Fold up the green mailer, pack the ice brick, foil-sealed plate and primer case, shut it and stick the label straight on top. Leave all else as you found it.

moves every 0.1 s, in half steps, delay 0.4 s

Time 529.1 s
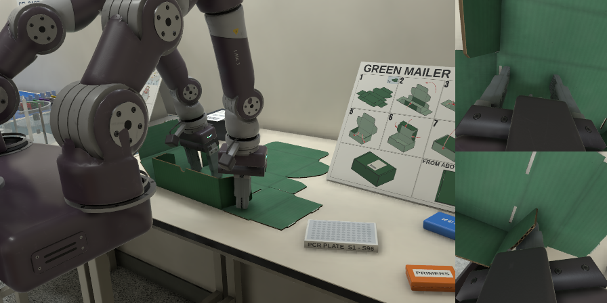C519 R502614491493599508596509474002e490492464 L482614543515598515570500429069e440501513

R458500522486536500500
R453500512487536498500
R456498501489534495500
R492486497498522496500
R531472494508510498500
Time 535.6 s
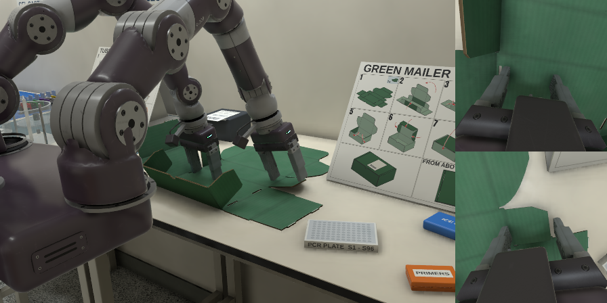C519 R531613516525597506570486430073e492505474 L482614543515598514570500429069e440501513

R492502509507500507500
R492496509
R490486510
R490476510
R487468513
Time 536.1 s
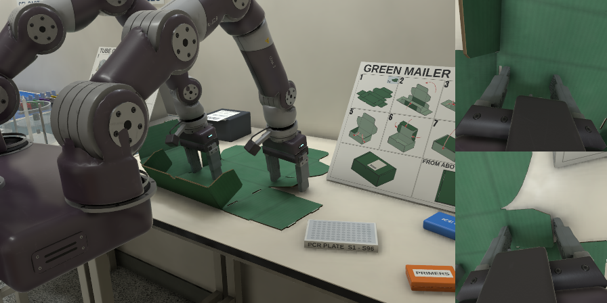C519 R530615517510597521570508429073e498505470 L482614543515598514570500429069e440501513

R484466516
R482468519
R480472523
R475476526
R474482528
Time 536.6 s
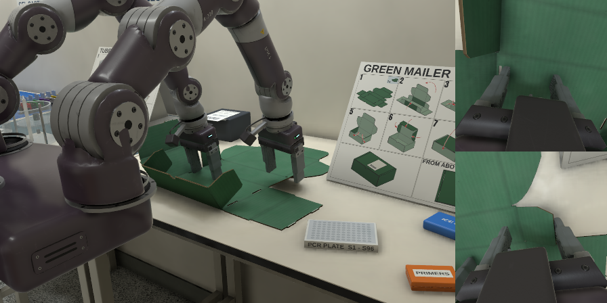C519 R528608519510597521570508429073e494501469 L482614543515598514570500429069e440501513

R474490528
R474496528502500501500
R471500529505498506500
R469502532509498508500
R470508530510500510500
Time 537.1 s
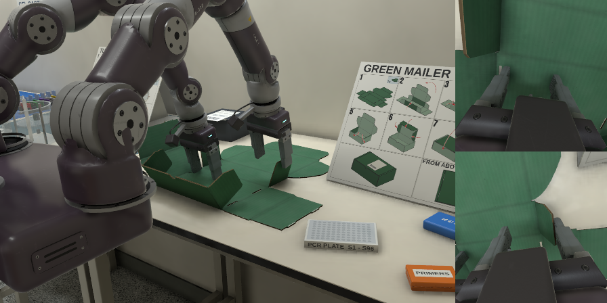C519 R521602526510597521570508429073e489498471 L482614543515598514570500429069e440501513

R473514530510500510500
R478520526510500510500
R481524521510500510500
R484526516508500510500
R489528512507500507500
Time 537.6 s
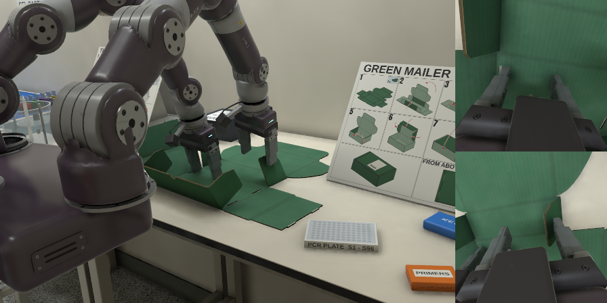C519 R513604534504596528570517431073e487500474 L482614543515598514570500429069e440501513

R494526508507500505500
R498520503502500501500
R502490497492500494500
R508462491486500488500
R520448482482500483500
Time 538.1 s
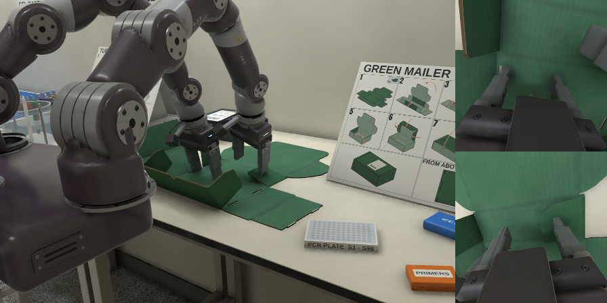C519 R509611538497594535568527432073e488506476 L482614543515598514570500429069e440501513

R526452465481500482500
R528468427476500489500
R525482389471500497500
R530484375475500505500
R536478377479500510500
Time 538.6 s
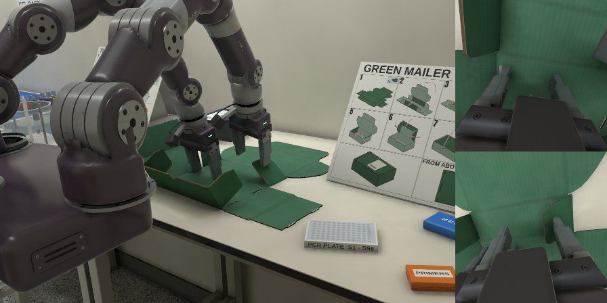C519 R512602534508597523571511430073e485500474 L482614543515598514570500429069e440501513

R540486377482500512500
R538502381487500513500
R529536389
R520560407496500502500
R511544445499500502500
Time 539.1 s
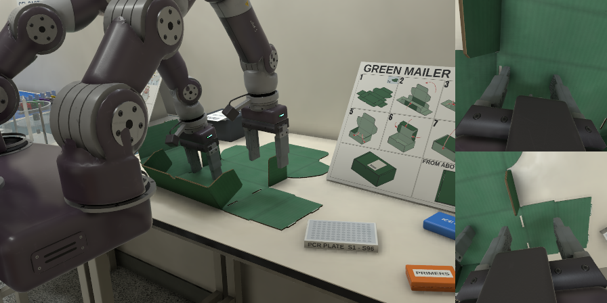C519 R521597502503600504571501430073e490489462 L482614543515598515570500429069e440501513

hold
R499502497
hold
R500506500498500499521
R502530501
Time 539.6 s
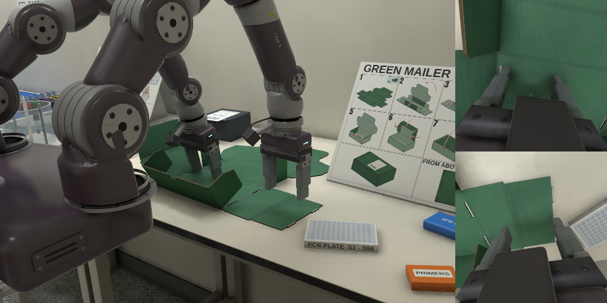C519 R525606483499600502571502430073e498491456 L482614543515598514570500429069e440501513

R502554501
R502550501
R500532500
R500522500
R501520503
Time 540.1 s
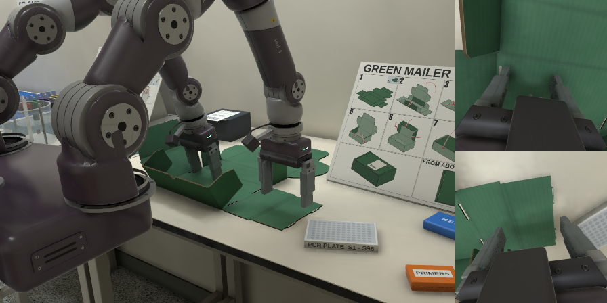C519 R525613483499600501571501430094e500495458 L482614543515598515570500429069e440501513

R502522501
R502522501
R502524501
hold
hold
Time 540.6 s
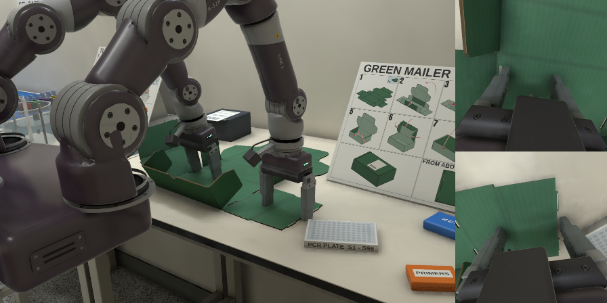C519 R525617483498600502571502430093e502498459 L482614543516598515570500429069e440501513

R502522501498500499493
hold
R503522499498500499493
hold
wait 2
R503522499498500499493
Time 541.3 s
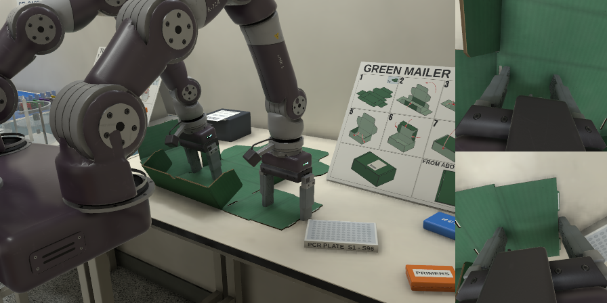C519 R525617483498600502571503430088e502498459 L482614543516598515570500429069e440501513

hold
hold
hold
hold
R502520501498500499493
hold
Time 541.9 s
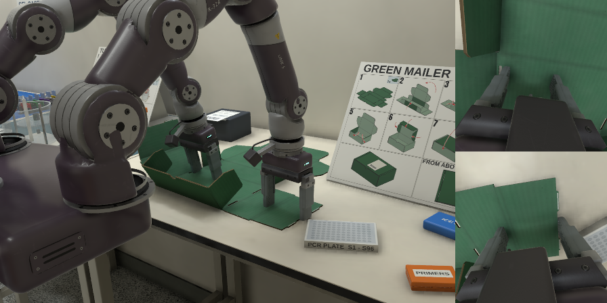C519 R525617483498600502571503430086e502498459 L482614543516598515570500429069e440501513

R502520501496500495500
R500516500490500490500
R500512500482500483500
R499510502475500476500
R499508502474500475500
R498508503472500474500
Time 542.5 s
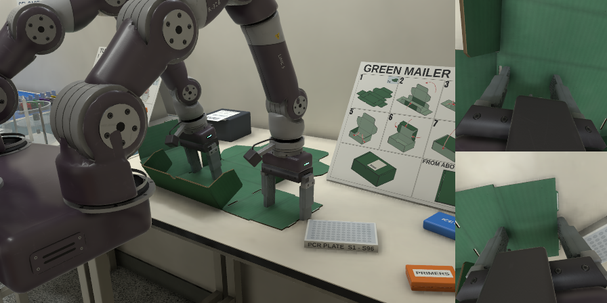C519 R525616483499600501571502430085e501498460 L482614543516598515570500429069e440501513

R498506503472500474492
R497506505473500476500
R497506505473500476500
R497508505474500478500
R501504503485498487492
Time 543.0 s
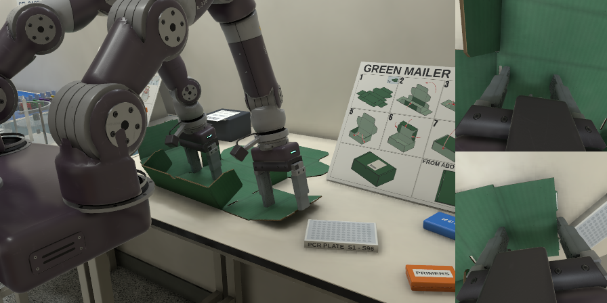C519 R525613483520596481568472432084e492498468 L482614543516598515570500429069e440501513

R508498491506498509500
R515498486522500525493
R513500487527500528500
R508508491527500528500
R507518493525500527500
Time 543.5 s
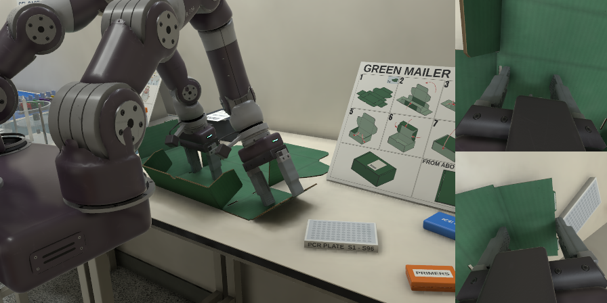C519 R524610484535587466562451439076e488500471 L482614543515598515570500429069e440501513

R508522496525500527500
R504524498526500525500
R502520501525500524500
R497512505519498518500
R494506508512498511500
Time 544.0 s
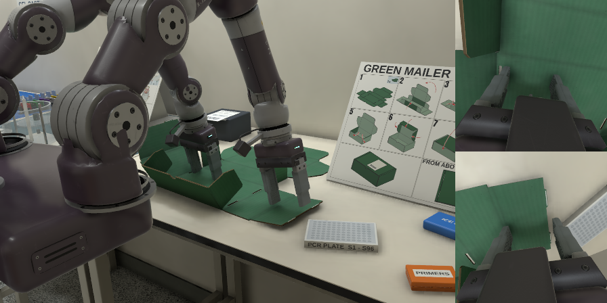C519 R527613481510599489570485430070e498496461 L482614543515598515570500429069e440501513

R490500510503500502500
R489494512
R489480512
R487468513
R482462519
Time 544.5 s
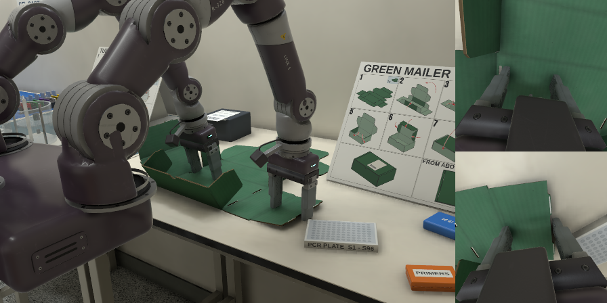C519 R527616481495600505571508430070e504498457 L482614543515598515570500429069e440501513

R477466523501500498500
R476476525503500492500
R475486526503500488500
R477486523506500485500
R483486518507500486500
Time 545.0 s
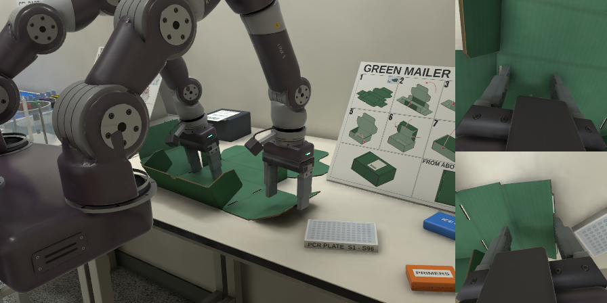C519 R524608484496600504571506430073e498491456 L482614543515598515570500429069e440501513

R489492509
hold
hold
R498502503500500500493
hold
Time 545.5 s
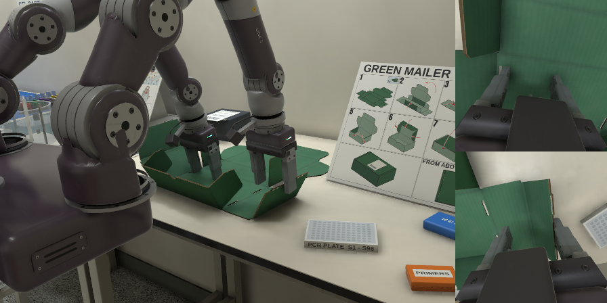C519 R520604489509599508571500430071e491487457 L482614543515598515570500429069e440501513

hold
R499500502500500500493
hold
R499502502499500502493
hold
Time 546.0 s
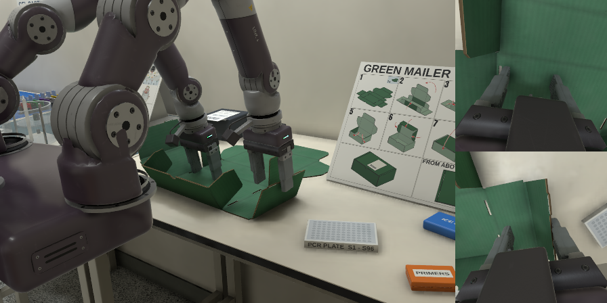C519 R519604489509599509571500430064e491487457 L482614543515598515570500429069e440501513

R501500503500500500493
R501500503
R501500503500500500493
hold
R501502503500500500493
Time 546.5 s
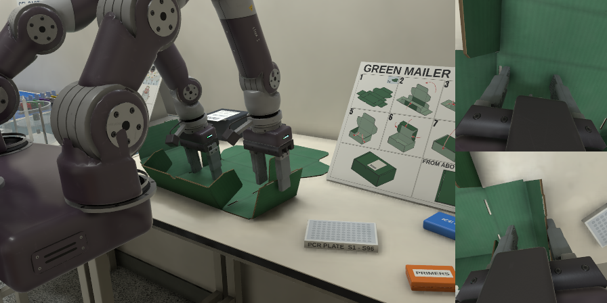C519 R519604489508599508571500430044e491487457 L482614543515598515570500429069e440501513

hold
R501502503500500500493
hold
R501500503500500500493
hold
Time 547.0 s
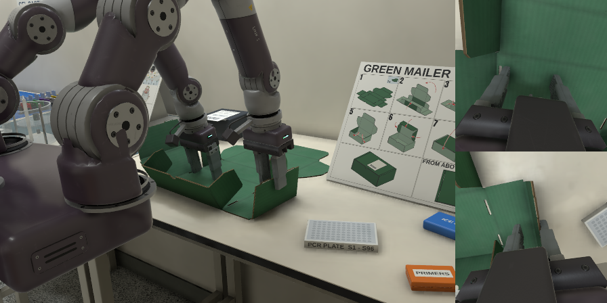C519 R519604489509599508571500430031e491487457 L482614543515598515570500429069e440501513

R501500503500500500493
hold
R502502501500500500496
hold
R499502502502500501497
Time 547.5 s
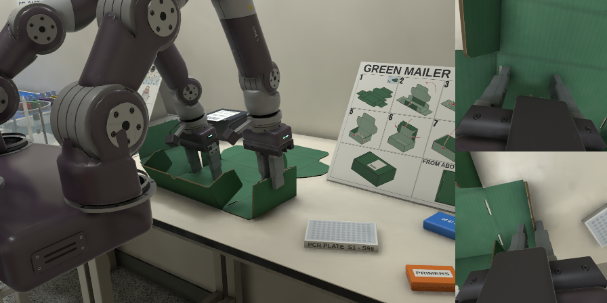C519 R519603489509599508571499430011e491487457 L482614543515598515570500429069e440501513

hold
hold
R497500505500500500500
R491490503493500493500
R486478503486500485500
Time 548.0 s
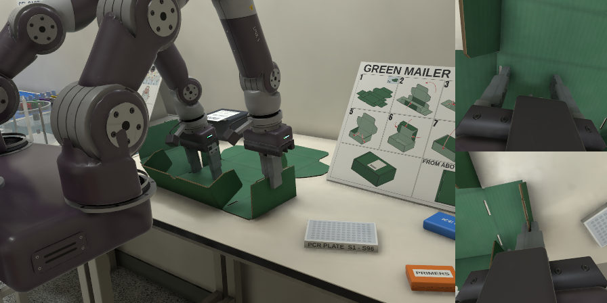C519 R520604489509599508571499430003e491487457 L482614543515598515570500429069e440501513

R481464506488500489500
R480450511
R472444520500498500500
R465444530498498499500
R455454542496498495500
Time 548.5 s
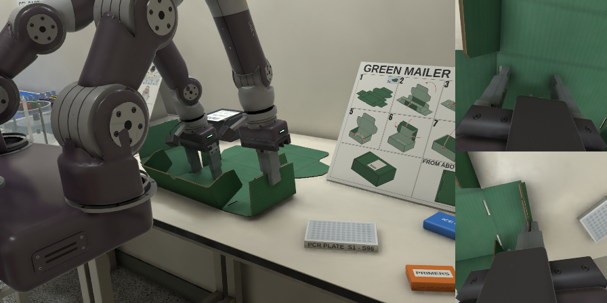C519 R518600489517599500570488430002e485484458 L482614543515598514570500428069e440501513

R447464549496498495500
R445480552496498495500
R444492554498498496500
R461500536499498497500
R483502515
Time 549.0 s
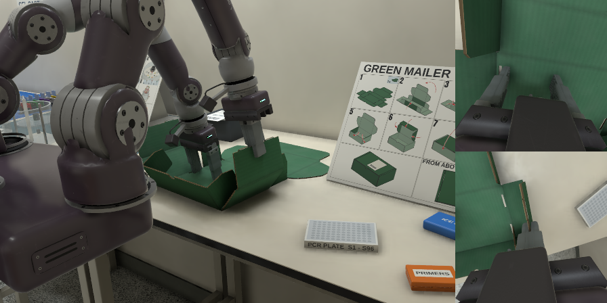C519 R510586497520598496570483430002e475480457 L482614542515598514569500428069e440501513

hold
hold
R503498502504496501540
R512492503508496503540 L499524502
R523470499513498509540
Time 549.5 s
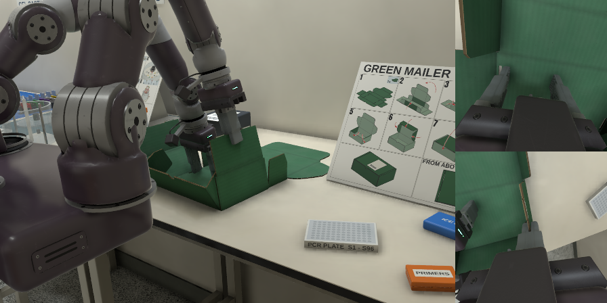C519 R501584506523597492569478431002e471482462 L482614542515598514569500428069e440501513

R531456497514492515540
R541472511508460510540
R547496530498424499522
R549508541495408494500
R548508543494404491500
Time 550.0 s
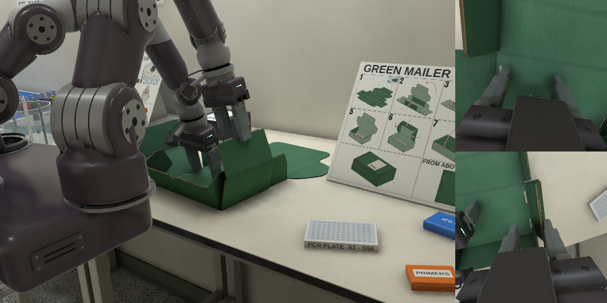C519 R504580506518598499571486431057e473478456 L482614542515598514569500428069e440501513

R548510540494404491500
R547516537494406491500
R546544536492406490500
R539576531492412487500
R524604519495434489500
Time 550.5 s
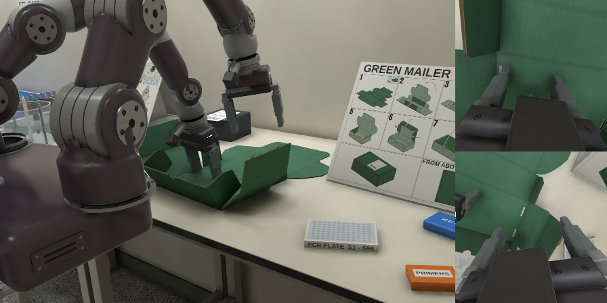C519 R516579514515598509599485498094e481483460 L482614542515598514569500428069e440501513

R510616507496458492500
R503606502498480496500
R500582500
R490530490500500500500
R479484481498500503500
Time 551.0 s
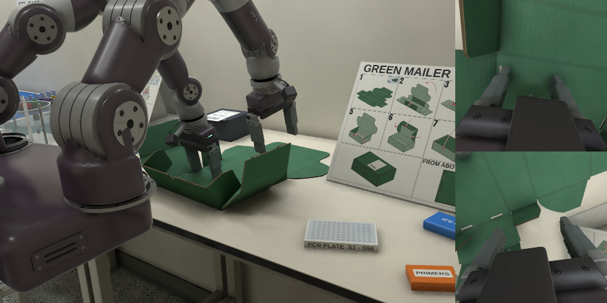C519 R525597521514598514573480566094e490497469 L482614542515598514569500428069e440501513

R474460478494500505500
R471460475492500509500
R465466469487500513500
R460474463482500516500
R458484459479500520500
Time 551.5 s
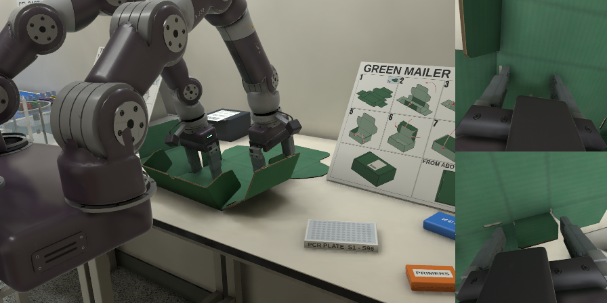C519 R523607518513598513569481570094e490498470 L482614542515598514569500428069e440501513

R458494459479500520500
R470504470485500514500
hold
hold
hold
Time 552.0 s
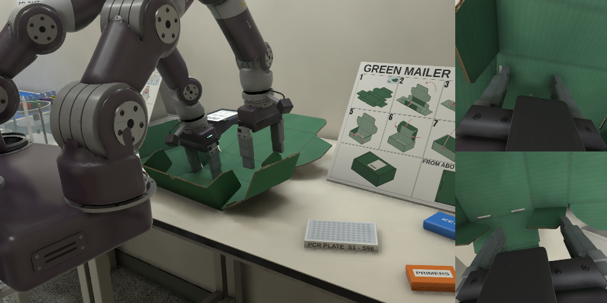C519 R515596511502600503570496571094e486491466 L482614542515598514569500428069e440501513

R482512483487502513500
R469510471482506516500
R464514468482504516500
R467520470484502516500
R479520481487500513500
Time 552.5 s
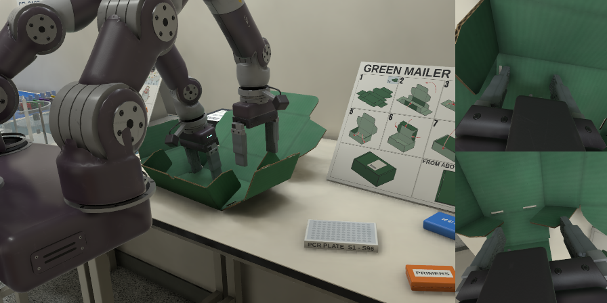C519 R512595508500600500570500571094e486490465 L482614542515598514569500428069e440501513

hold
hold
hold
R488520489488494514500 L497526501
R478520483484488520500 L497528501
